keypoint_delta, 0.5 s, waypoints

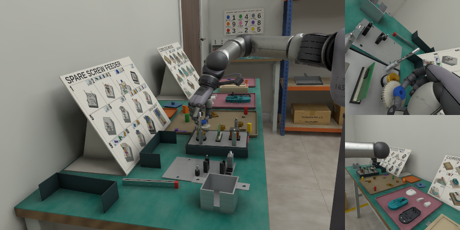R 74 297 829, 1 100 0, -71 1 -70, 8, tips 15 24 90, 15 53 91, 5 37 54, -8 35 49. Base. Camera 369, -2 30 95, 100 6 0

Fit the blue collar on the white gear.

R500502501494501494506501506t500503499i501496498m500500501r500501500 B500500500
